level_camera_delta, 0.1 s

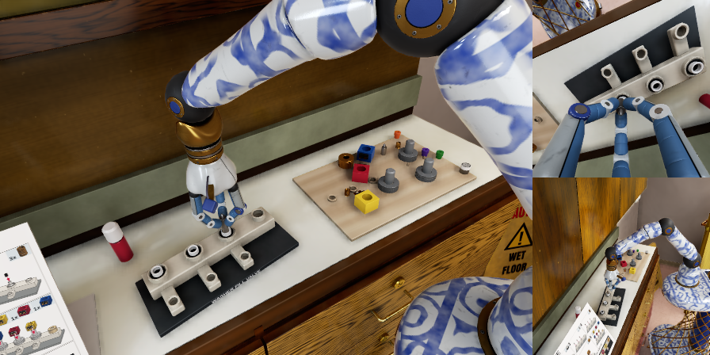R -127 443 446, 0 100 0, -92 0 38, 9, tips 0 -12 146, 10 6 147, -12 6 146. Base. Camera 562, -6 62 78, 100 9 0

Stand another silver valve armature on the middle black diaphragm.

R454504486500500501491t500510495i488493493m512493493 B500500500
